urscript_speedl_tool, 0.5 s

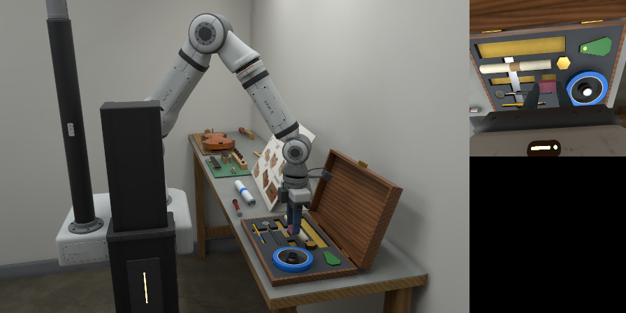R 157 509 1013, -1 100 1, 21 1 -98, 34. Base. Camera 582, 0 29 96, 100 1 0

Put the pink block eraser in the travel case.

speedl(in_tool([0.000, 0.002, 0.031, 0.00, 0.00, 0.00]), a=5)
rq_move(254)
set_base([0.000, 0.000, 0.000])
